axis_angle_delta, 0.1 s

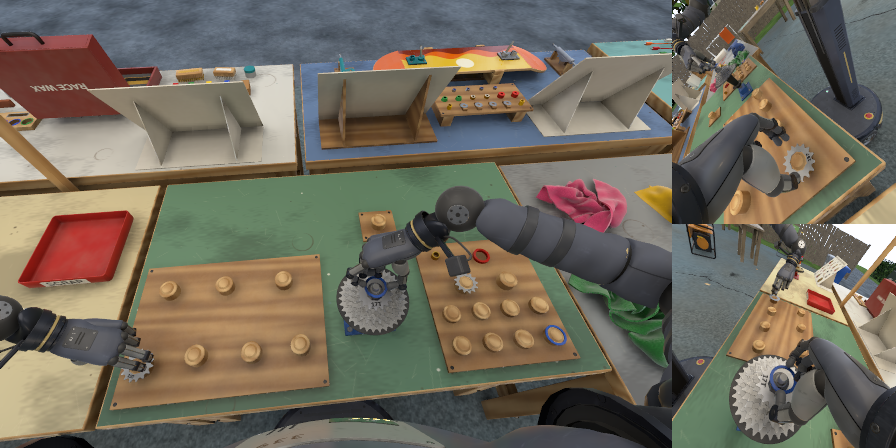R 352 -101 164, -26 9 -96, 16 99 5, 23, tips 16 20 107, 17 73 108, 6 44 68, -10 42 60, -22 40 54. L 276 402 68, 0 -4 -100, 16 99 -4, 51, tips 15 -14 124, 24 -80 126, 7 -80 125, -9 -40 66, -21 -39 59. Base. Head -5 55. Camera 122 -5 721, 57 -5 -82, -8 -100 0

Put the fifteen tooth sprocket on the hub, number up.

right position: 0.0 0.0 -0.4; rotation: 0.10 -0.99 -0.02 0.3; gripper: 0.9; thumb: -0.1 0.2 -0.1; index: 0.1 -0.5 -0.1; middle: 0.0 0.0 0.0; ring: 0.0 0.0 0.0; little: 0.0 0.0 0.0
left position: 0.0 0.0 0.0; thumb: 0.0 0.0 0.0; index: 0.0 0.0 -0.1; middle: 0.0 0.0 -0.1; ring: 0.0 0.0 0.0; little: -0.1 0.0 0.0
base: 0.0 0.0 0.0
